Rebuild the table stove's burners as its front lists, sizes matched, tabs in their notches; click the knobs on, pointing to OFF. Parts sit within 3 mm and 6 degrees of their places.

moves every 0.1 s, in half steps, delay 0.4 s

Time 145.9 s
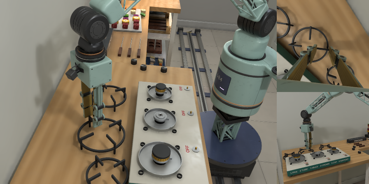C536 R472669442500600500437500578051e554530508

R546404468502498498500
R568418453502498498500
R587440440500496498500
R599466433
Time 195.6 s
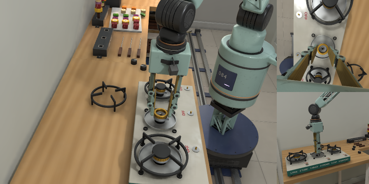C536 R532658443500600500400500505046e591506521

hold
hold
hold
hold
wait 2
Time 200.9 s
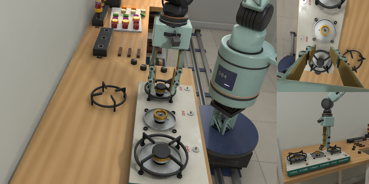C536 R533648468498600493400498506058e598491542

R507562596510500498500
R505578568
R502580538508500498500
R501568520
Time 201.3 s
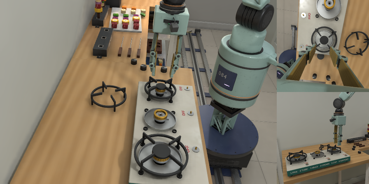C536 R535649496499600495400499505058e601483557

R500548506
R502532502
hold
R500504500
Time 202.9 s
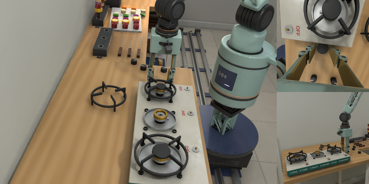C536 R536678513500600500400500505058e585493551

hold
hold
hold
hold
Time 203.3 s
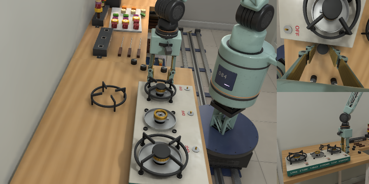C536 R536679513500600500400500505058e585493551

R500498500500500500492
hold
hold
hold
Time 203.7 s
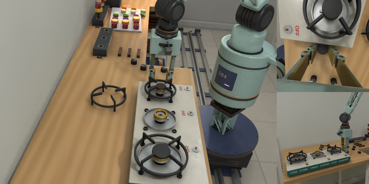C536 R536679513500600500400500505047e585493551

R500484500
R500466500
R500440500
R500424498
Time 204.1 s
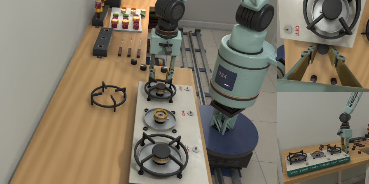C536 R536679513500600500400500505046e585493551

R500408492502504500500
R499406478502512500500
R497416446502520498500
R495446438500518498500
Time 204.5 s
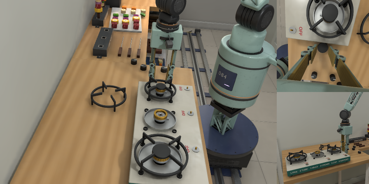C536 R536670513500600499400500505048e589490554

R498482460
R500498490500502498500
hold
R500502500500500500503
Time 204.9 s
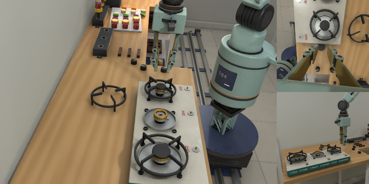C536 R536651505499600500401499515039e600483560

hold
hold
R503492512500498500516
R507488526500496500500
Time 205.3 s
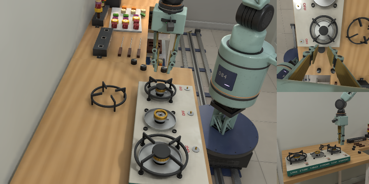C536 R536650502500600500402500517039e600483558

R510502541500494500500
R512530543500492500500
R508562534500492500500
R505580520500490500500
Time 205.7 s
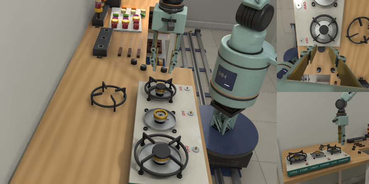C536 R536649504500600501401500516057e601483558

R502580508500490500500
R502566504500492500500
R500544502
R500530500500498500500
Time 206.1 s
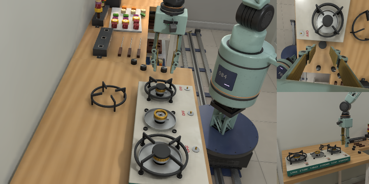C536 R538657512500600500401500511058e600483561

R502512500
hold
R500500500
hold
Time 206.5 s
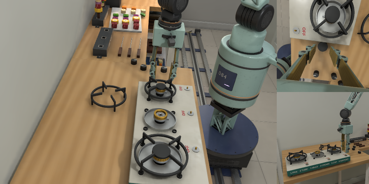C536 R538670513500600500400500506058e592488555

R500502500
R500512500
R500524498
R500530498
R500528500
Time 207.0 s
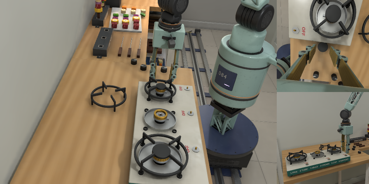C536 R538671513500600500400500505058e591489554

R500520500
R500514500
hold
hold
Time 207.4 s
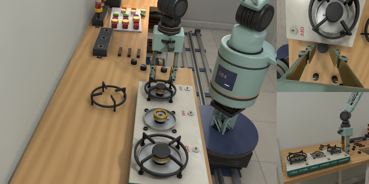C536 R538675512500600500400500506058e588491552

hold
R500500500500498500483
hold
hold
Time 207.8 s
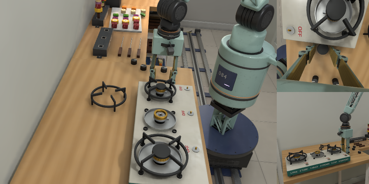C536 R538679512500600500400500505058e586493550

hold
hold
R500500500500500500492
hold
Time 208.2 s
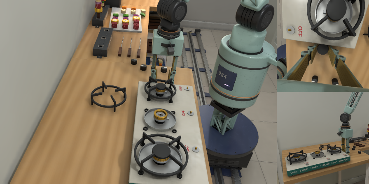C536 R538679512500600500400500505047e586493550

hold
R500484500
R500464500
R500440500
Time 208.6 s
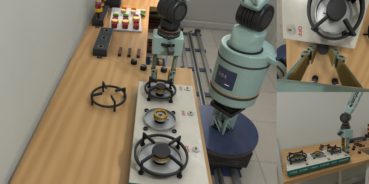C536 R538679512500600500400500505047e586493550

R500424498502502500500
R498406492502506500500
R497402478500510500500
R495416446500518498500
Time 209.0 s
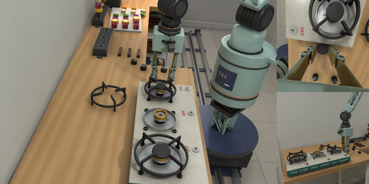C536 R538674512500600500400500505047e588491552

R492436412500526498500
R489460385502528498500
R488476375500530500500
R486492369498530500500
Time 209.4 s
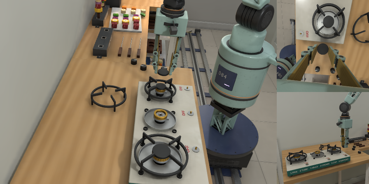C536 R538654509499600500401499510047e599483560

R488498369496530502500
R488506369494530502500
R488508373494530502500
R488514383494526502500
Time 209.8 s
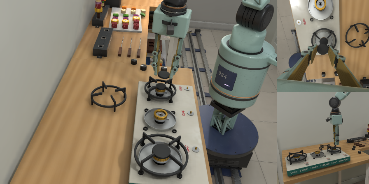C536 R536646486500600502405499532047e601486551

R491518399496522502500
R492526422496518502500
R495532442496512500500
R498530468496506500500
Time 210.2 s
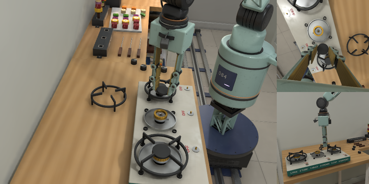C536 R533646459500600502414499551047e597495535

R499524488
R500516500496502502500
hold
hold
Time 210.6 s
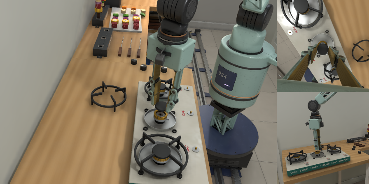C536 R532651444500600502421499561047e593504523

hold
hold
R498502498
R498504498
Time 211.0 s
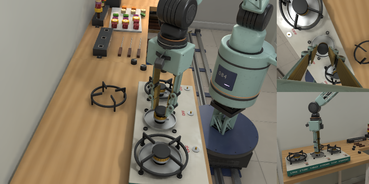C536 R532654444500600500421500562047e592505522

R498506500
R500506500
R500508500
R500508500
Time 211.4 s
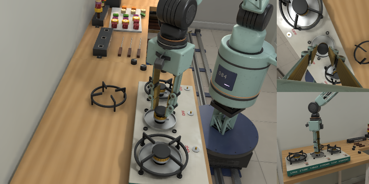C536 R532654443500600500421500562047e592505522

hold
R500500500
hold
hold
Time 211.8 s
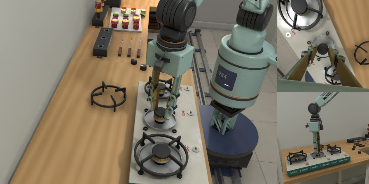C536 R532656443500600500421500562047e592506521

R500500500500500500512
hold
hold
hold
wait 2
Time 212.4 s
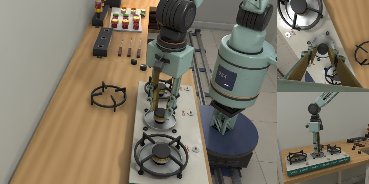C536 R532657443500600500421500562050e592506521

R500484500
R496468504
R477464523500504500497
R454478546500508500500
R433488567500514498500
